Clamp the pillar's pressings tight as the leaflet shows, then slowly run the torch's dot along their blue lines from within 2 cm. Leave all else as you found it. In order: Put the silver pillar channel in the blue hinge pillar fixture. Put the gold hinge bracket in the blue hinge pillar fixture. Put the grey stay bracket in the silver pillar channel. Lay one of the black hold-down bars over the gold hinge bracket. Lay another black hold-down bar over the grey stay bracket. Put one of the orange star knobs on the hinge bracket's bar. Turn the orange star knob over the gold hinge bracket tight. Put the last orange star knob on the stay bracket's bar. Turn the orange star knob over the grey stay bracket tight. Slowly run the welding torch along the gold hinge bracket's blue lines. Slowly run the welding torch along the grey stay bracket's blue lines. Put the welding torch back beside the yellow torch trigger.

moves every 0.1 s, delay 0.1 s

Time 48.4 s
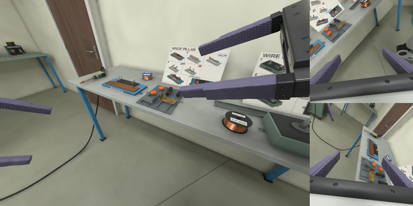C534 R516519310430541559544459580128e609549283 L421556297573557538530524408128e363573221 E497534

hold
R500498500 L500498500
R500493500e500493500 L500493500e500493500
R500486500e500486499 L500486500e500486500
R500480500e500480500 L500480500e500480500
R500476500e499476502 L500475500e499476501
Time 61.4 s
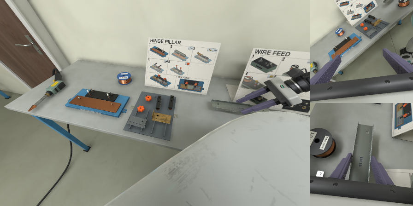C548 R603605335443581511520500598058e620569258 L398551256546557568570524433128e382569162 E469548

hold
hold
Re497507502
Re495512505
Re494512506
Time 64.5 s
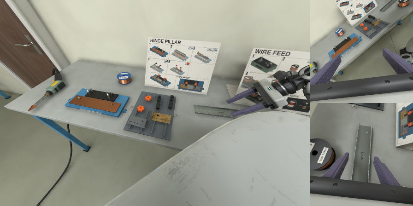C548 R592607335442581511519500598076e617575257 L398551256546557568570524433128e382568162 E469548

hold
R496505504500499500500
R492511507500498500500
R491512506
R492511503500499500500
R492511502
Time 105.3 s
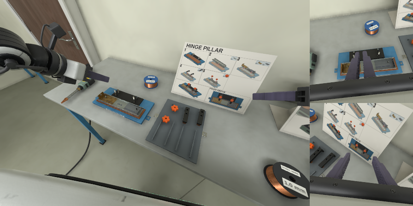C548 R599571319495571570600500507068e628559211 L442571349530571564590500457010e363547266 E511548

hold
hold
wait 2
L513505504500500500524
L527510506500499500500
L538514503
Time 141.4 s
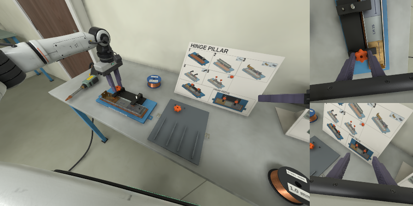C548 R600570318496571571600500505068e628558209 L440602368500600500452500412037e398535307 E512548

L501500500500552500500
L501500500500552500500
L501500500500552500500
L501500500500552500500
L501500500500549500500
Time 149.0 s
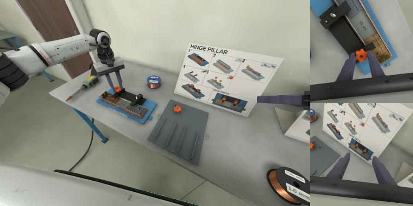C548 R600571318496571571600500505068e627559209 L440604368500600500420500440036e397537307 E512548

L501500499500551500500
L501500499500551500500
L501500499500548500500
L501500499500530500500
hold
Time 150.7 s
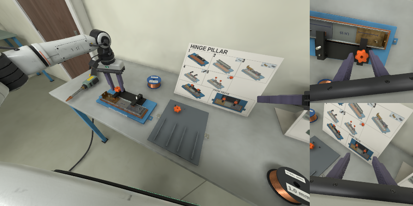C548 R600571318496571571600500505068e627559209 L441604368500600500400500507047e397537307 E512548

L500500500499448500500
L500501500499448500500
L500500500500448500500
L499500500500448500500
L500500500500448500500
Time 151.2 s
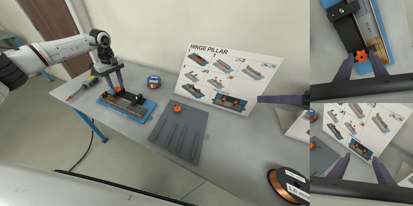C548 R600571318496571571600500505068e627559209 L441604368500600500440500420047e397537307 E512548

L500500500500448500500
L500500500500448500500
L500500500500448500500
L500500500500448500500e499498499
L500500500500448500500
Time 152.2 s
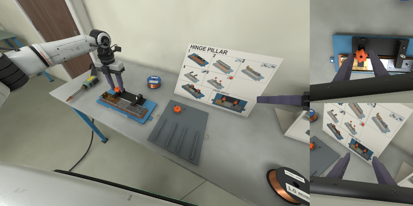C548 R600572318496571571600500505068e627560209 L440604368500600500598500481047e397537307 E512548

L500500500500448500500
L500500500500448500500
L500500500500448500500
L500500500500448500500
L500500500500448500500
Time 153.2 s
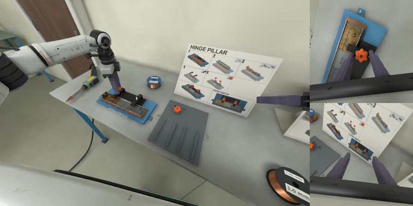C548 R600572318496571571600500505068e627560209 L441604368500600500492500600047e397537307 E512548

L500500500500500500500
L500500500500500500460
L500500500500500500460
L500500500500500500460
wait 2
L500500499500500500490
L500500499500512500490
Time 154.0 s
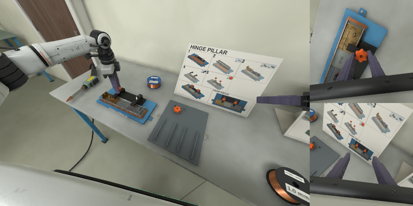C548 R600572318496571571600500505068e627560209 L441605368500600500488500599036e397537307 E512548

L500500499500534500490
L500500500500548500500
L500500500500552500500
L500500500500552500500
L500500500500552500500
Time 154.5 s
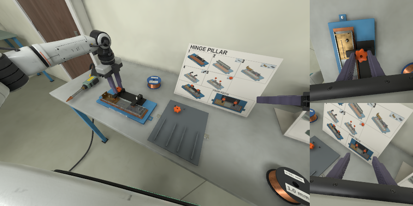C548 R600572318496571571600500505068e627560209 L441605368500600500550500586036e397537307 E512548

L500500500500552500500
L500500501500552500500e501497500
L500500501500552500500
L501500501501552500500
L501500501501552500500
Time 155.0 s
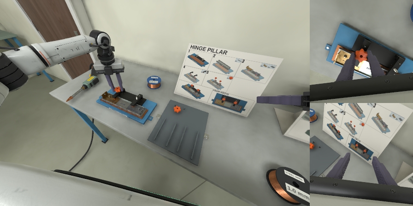C548 R600572318496571571600500505068e627560209 L440605368500600500600500504036e397537307 E512548

L501500501500552500500
L501500501500552500500
L502500501501552500500
L502500501501553500500
L502500500501553500500
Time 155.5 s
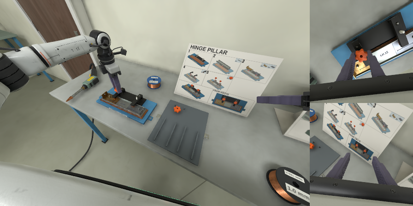C548 R600572318496571571600500505068e627560209 L440605368500600500557500418036e397537307 E512548

L502500500501552500500
L502500500501552500500
L502500500501552500500
L502500499501553500500e500498500
L502500499501553500500
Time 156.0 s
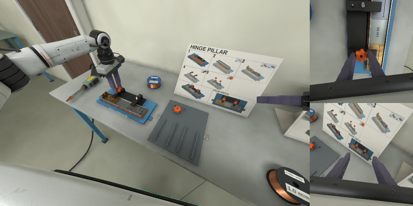C548 R600572318496571571600500505068e627560209 L440605368500600500461500408036e397538307 E512548

L502500499500552500500
L502500499500552499500
L502500499500552499500
L502500498500552500500
L501500498500553500500
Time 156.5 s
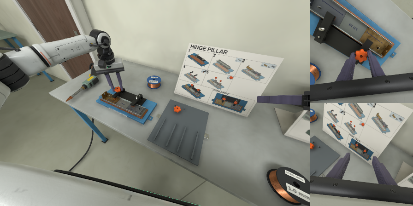C548 R600571318496571571600500505068e627560209 L440604369500600500401500484036e397537307 E512548

L501500498500541500500
L501500498500519500500
hold
hold
L500500500
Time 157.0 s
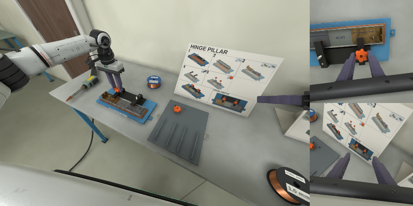C548 R600571318496571570600500505068e627560209 L440604369500600500408500540036e397538307 E512548

hold
hold
hold
L500500500500500500511
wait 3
L500500500500498500500
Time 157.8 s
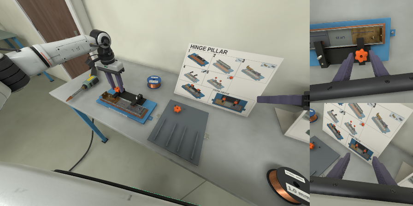C548 R600571318496571571600500505068e627560209 L440604369500600500408500540047e398538307 E512548

L500500499500482500500
L500500498500461500500
L500500499500450500500
L500500500500448499500
L500500500500448499500
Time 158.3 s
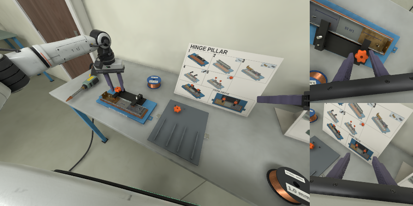C548 R600571318496571571600500505068e627560209 L440604368500600500402500481047e397538307 E512548

L500500500500448500500
L500500500500448500500
L500500500500448500500
L500500500500448500500e499498500
L500500500500448499500
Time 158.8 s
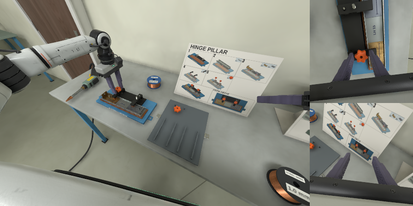C548 R600571318496571571600500505068e627560209 L440604368500600500463500407047e397539307 E512548

L500500500500448499500
L500500500500448500500
L500500501500448500500
L500500500500448500500
L500500500500448500500e499498500
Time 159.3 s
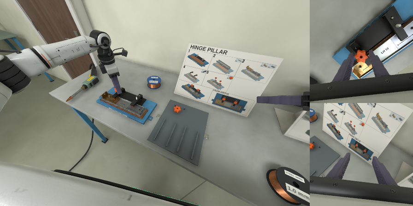C548 R600572318496571571600500505068e627560209 L440605368500600500559500419047e397539307 E512548

L500500500500448500500
L500500500500448500500
L500500500500448500500
L500500500500448500500
L500500500500448500500
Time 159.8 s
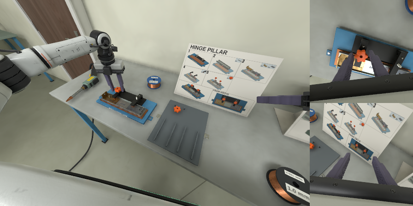C548 R600572318496571571600500505068e627560209 L440605368500600500600500507047e397539307 E512548

L500500500500448500500
L500500500500448500500e499497500
L500500500500448500500
L500500500500448500500
L500500500500449500500
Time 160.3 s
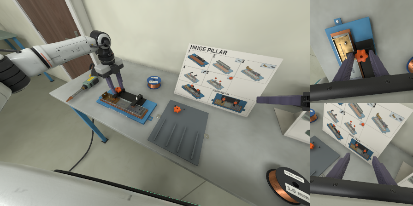C548 R600572318496571571600500505068e627560209 L440605368500600500547500588047e397538307 E512548

L500500500500450500500
L500500500500466500500
L500500500500487500500
hold
L500500500500500500460
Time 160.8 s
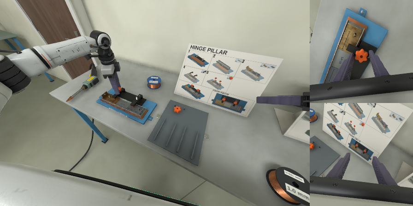C548 R600572318496571571600500505068e627560209 L440605368500600500488500599047e397539307 E512548

L500500500500500500460
L500500500500501500460
hold
L500500499500500500490
L500500499500500500490
L500500499500501500490
L500500500500518500500
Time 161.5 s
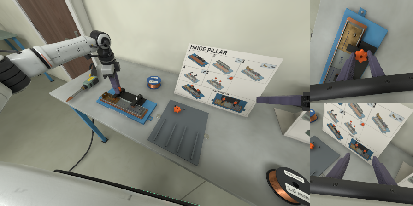C548 R600572318496571571600500505068e627560209 L440605368500600500489500599036e397539306 E512548

L500500500500540500500
L500500500500550500500
L500500500500551500500
L500500500500552500500
L500500500500552500500
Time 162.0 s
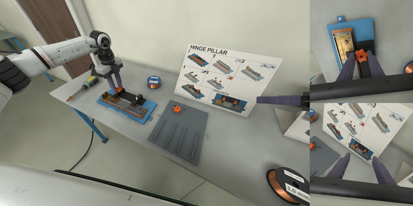C548 R600572318496571571600500505068e627560209 L440605368500600500555500583036e397539307 E512548

L500500500500552500500e500497501
L500500500500552500500
L500500500500552500500
L501500500500552500500
L501500500500552500500
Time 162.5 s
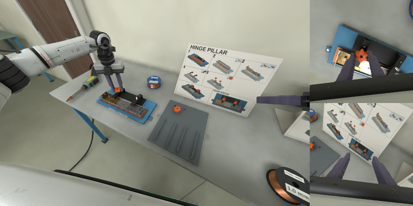C548 R600572318496571571600500505068e627560209 L440605368500600500600500498036e397539306 E512548

L501500500501552500500
L501500500501552500500
L501500500500553500500
L501500500500553500500
L501500500501552500500
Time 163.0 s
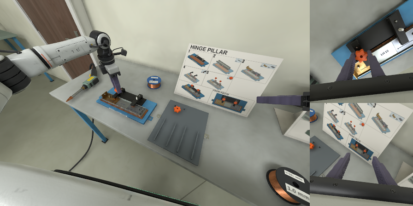C548 R600572318496571571600500505068e627560209 L440605368500600500560500420036e397539307 E512548

L501500500501552500500
L501500500501552500500
L502500500501552500500e499497500
L502500499501552500500
L501500499501552500500
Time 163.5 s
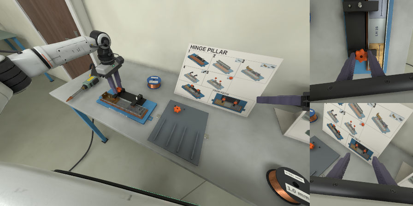C548 R600572318496571570600500505068e627560209 L440605368500600500455500411036e398539307 E512548

L501500499501553500500
L501500499500553500500
L501500499500552500500
L501500499500552500500
L501500499500551500500
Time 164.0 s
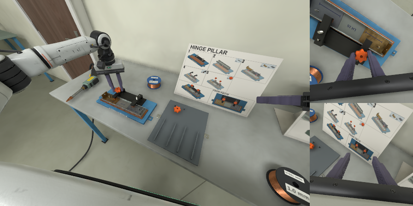C548 R600572318496571571600500505068e627560209 L440605369500600500402500480036e397539307 E512548

L501500499500534500500
L501500499500513500500
hold
hold
L500500499500500500511
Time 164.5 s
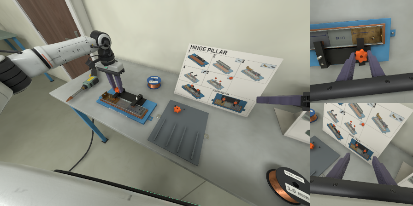C548 R600572318496571571600500505068e627560209 L440605369500600500408500540036e398539307 E512548

hold
hold
hold
hold
L500501500
L500500500500491500500
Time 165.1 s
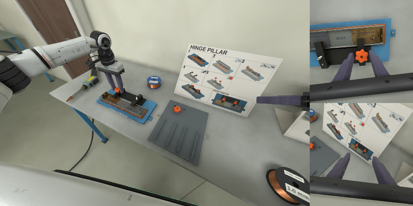C548 R600572318496571571600500505068e627560209 L440605368500600500408500540047e397539307 E512548

L500500500500471500500
L500500500500454500500
Re501500500 L500500500500449499500e500497500
L500500500500448499500
L500499500500448500500
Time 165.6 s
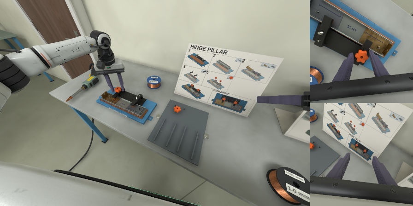C548 R600571318496571571600500505068e627559209 L440605368500600500404500472047e397538307 E512548

L500500500500448500500
L500501500500448500500
L500500500500448500500
L500500500500448499500
L500500500500448499500
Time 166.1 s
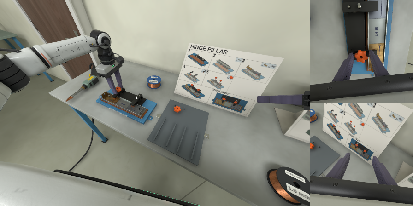C548 R600571318496571571600500505068e627559209 L440604368500600500473500404047e397538307 E512548

L500500500500448500500
L500500500500448500500
L500500500500448500500e499498500
L500500500500454500500
L500500501500467500500
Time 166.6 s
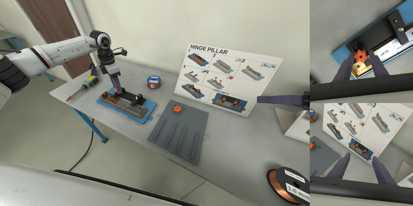C548 R600572318496571571600500505068e627560209 L440605368500600500566500425047e397539307 E512548

L500500500500478500500
L500500500500483500500
L500500500500484500500
L500500500500483500500
L500500500500483500500
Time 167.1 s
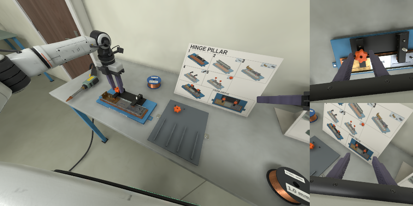C548 R600572318496571571600500505068e627560209 L440605368500600500591500458047e397539307 E512548

L500500500500483500500
L500500500500483500500
L500500500500483500500
L500500500500483500500
L500500500500483500500
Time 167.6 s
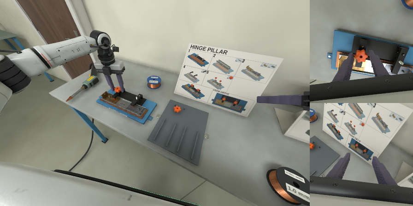C548 R600572318496571571600500505068e627560209 L440605368500600500599500488047e397539307 E512548

L500500500500478500500
L500500500500464500500
L500500500500453500500e499497500
L500500500500449500500
L500500500500453500500
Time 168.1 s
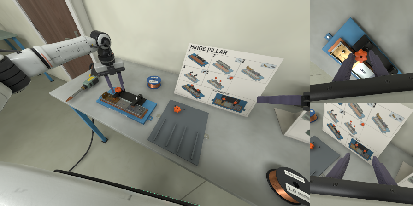C548 R600572318496571571600500505068e627560209 L440605368500600500584500554047e397539307 E512548

L500500500500467500500
L500500500500479500500
L500500500500482500500
L500500500500483500500
L500500500500483500500
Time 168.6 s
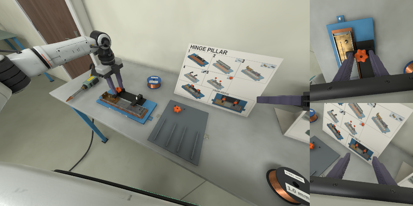C548 R600572318496571571600500505068e627560209 L441605368500600500544500590047e397539307 E512548

L500500500500478500500
L500500500500464500500
L500500500500461500500
L500500500500477500500
hold
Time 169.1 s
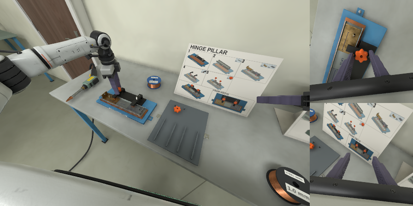C548 R600572318496571571600500505068e627560209 L440605368500600500491500600047e397539307 E512548

hold
L500500500500501500460
L500500500500501500460
L500500500500500500460
hold
